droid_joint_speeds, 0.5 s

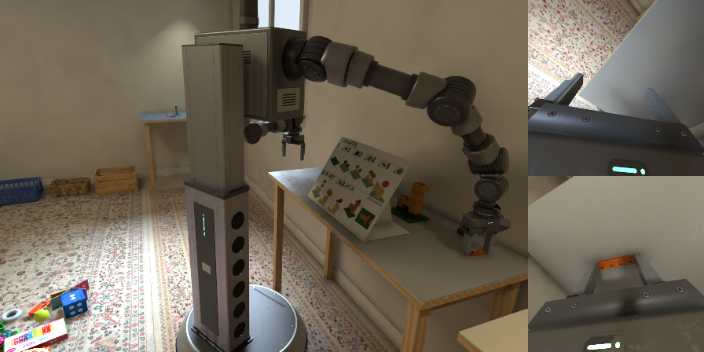R joints 49 72 -104 55 -37 16 33, 302 -729 14, 0 0 -100, -78 63 0, 63. L joints 30 -4 -6 73 -1 -103 8, 589 194 88, 0 0 -100, 0 -100 0, 110. Torso joints 820. Base. Camera -809 -823 551, 71 62 -32, 66 -75 1

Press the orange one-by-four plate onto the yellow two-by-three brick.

[0.20, 0.18, 0.06, 0.33, -0.22, -0.18, -0.02, 0.52, 0.00, 0.00, 0.00, 0.00, 0.00, 0.00, 0.00, 0.00, 0.000, 0.000, 0.000, 0.000]
